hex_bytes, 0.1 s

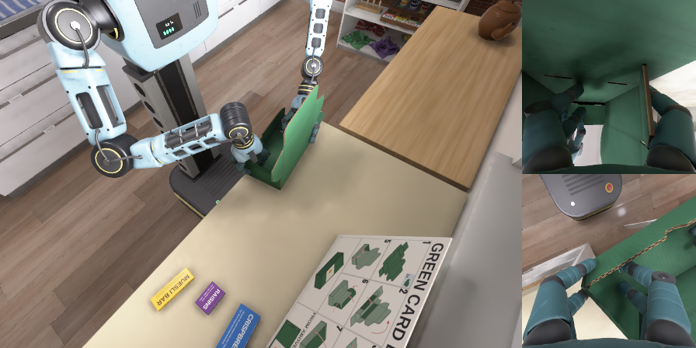R -58 658 451, 10 98 15, 86 -16 48, 27, tips 19 -24 130, 19 19 130, -19 21 130, -19 -26 130. L 92 675 563, -21 65 -73, 96 1 -27, 75, tips 19 50 131, 19 -41 130, -19 -42 131, -19 45 131. Base. Camera 1443, -4 85 53, 100 5 0

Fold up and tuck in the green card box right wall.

7FB7FA8398267F1808C5A80080080080080080080080080080080080080080080080080080077E8007D17FC8008427FB8008437FA8007C17F7800800800
